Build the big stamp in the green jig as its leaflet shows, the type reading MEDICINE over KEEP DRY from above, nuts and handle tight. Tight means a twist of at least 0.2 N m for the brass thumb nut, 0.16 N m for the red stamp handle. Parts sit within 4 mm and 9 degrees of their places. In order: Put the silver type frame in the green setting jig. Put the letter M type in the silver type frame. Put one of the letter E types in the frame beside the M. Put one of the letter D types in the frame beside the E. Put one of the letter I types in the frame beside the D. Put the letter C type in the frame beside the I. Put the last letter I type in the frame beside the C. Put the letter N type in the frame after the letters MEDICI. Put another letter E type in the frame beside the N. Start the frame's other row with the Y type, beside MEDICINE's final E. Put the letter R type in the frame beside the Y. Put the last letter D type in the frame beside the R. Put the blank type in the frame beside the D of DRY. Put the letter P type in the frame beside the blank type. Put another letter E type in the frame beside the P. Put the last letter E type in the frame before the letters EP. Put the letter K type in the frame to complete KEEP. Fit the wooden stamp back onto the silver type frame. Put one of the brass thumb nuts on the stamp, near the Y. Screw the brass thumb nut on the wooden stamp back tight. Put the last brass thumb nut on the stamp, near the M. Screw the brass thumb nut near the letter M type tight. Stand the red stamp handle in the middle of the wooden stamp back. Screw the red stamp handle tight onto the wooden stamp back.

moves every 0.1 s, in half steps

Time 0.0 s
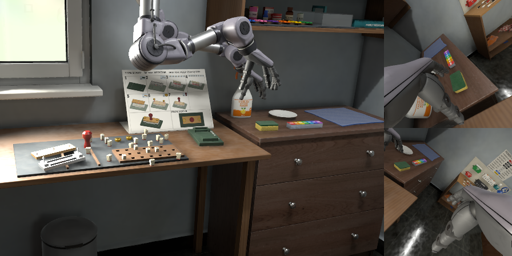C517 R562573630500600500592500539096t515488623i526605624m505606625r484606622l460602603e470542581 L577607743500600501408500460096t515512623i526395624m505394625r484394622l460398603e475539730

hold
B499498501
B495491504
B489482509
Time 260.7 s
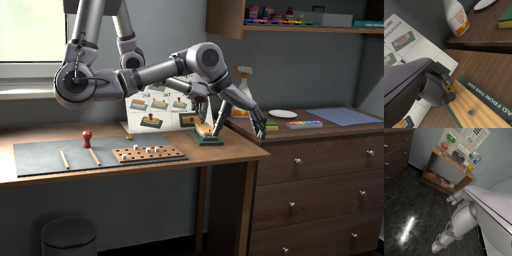C517 R536585530500600500599500514096t515488623i526605624m505606625r484606622l460602603e434555506 L521635734499600500490500400017t516470624i522436625m505438625r488459557l473461552e447563678

hold
L501500502500508500500
L501498502501524497500r500499499l500499499
L501498502501536497500
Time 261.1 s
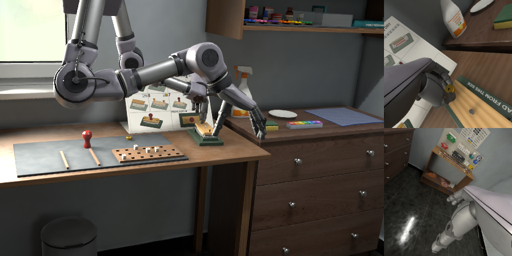C517 R535585530500600500599500514096t515488623i526605624m505606625r484606622l460602603e434555506 L521635734499600500482500402017t516470624i522436625m505438625r488458556l472460551e444563679

L501498502499540498500
L501498502499540498500
L501498502500540500500
L501498502500530500500
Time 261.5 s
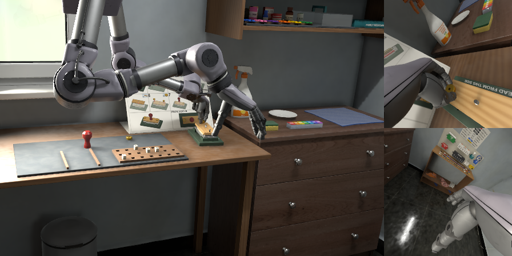C517 R535585530500600500599500514096t515488623i526605624m505606625r484606622l460602603e434555506 L521635734499600500455500411017t518470624i522436625m505439624r488457556l472460551e438564681

hold
L503498501501504497500t497472488m500510495
hold
L503498501500502500500
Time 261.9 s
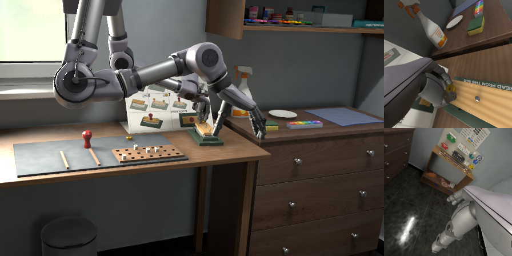C517 R535585530500600500599500514096t515488623i526605624m505606625r484606622l460602603e434555506 L520635734500600500449500414017t518470624i522436625m505440624r488457556l472460551e436564682

hold
hold
L503498501500508500500
L503498501500520500500t496472489
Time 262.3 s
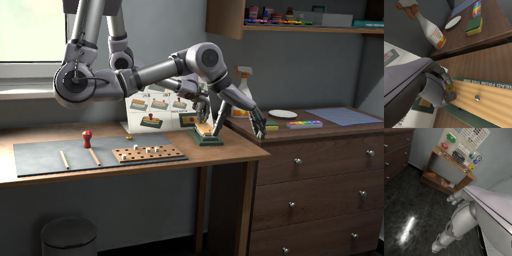C517 R535585530500600500599500514096t515488623i526605624m505606625r484606622l460602603e434555506 L520635734500600500446500416017t518469624i522436625m505440624r488457556l472460551e436563682

L502498499500522500500
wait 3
Lt497486496i499509498m500505498
Lt501500500i500501500m500501500
Lt500501500i500499500m500499500
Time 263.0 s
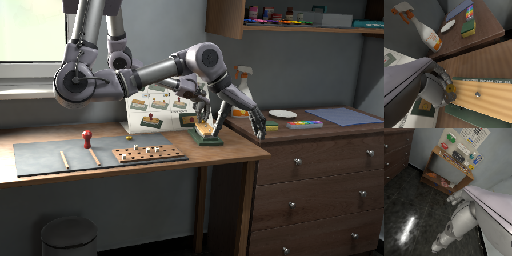C517 R535585530500600500599500514096t515488623i526605624m505606625r484606622l460602603e434555506 L520635734500600500440500420018t517470624i522435625m505439625r488457556l472460551e434563683

hold
Lt499500500i500500499m500499500
L502500499500502500500i500499500m500499500
L500500500t500504499i500495500m500495499
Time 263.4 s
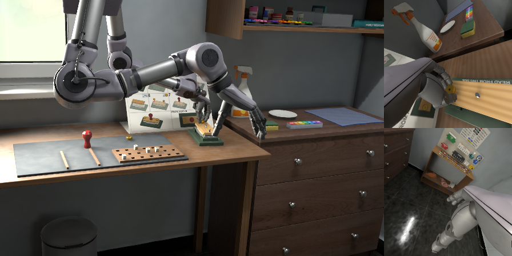C517 R535585530500600500599500514096t515488623i526605624m505606625r484606622l460602603e434555506 L521635734500600500439500421023t517473624i522434625m505437625r488457556l472460551e434563683

Lt499507499i501493500m500491499r500502505l500501504
Lt498506500i500495500m500491500r500501505l501503505
Lt498503501m500496501r500500506l501502506
Lr500501505l500501504
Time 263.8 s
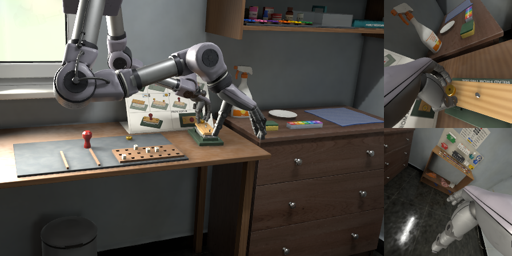C517 R535585530500600500599500514096t515488623i526605624m505606625r484606622l460602603e434555506 L521635734500600500439500421037t516479624i523428625m505427625r488459561l473462556e434563684

Lr500501505l500500503
L500492500t500499500r500501503l500500502
L497480499
L480472492
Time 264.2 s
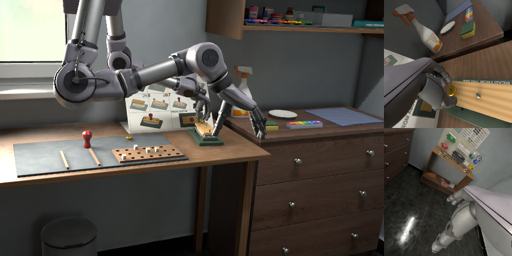C517 R535585530500600500599500514096t515488623i526605624m505606625r484606622l460602603e434555506 L520633734500600500439500421036t515479625i523428625m505428625r489460566l473462559e433563684

L450470475500502500500
L420480462500506500500
L403494454500506500500
L399504452500506500500
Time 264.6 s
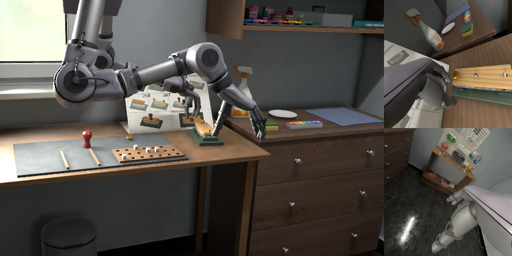C517 R535585530500600500599500514096t515488623i526605624m505606625r484606622l460602603e435555506 L505628727500600501437501423035t515478625i523428625m505428625r489460566l473462559e414562682

L398508450497506499500
L398510450497506499500
L396514451500506500500
L397518448500506500500
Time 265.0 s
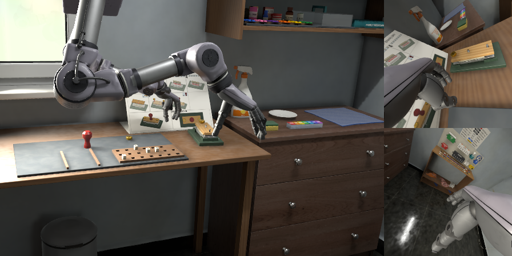C517 R535585530500600500599500514096t515488623i526605624m505606625r484606622l460602603e435555506 L483630716500600501433501426035t515478625i523428625m505428625r489460566l473462559e391556677

L398520450498506501500
L403520454498506501500
L403522454500506500500
L403526454499506498500
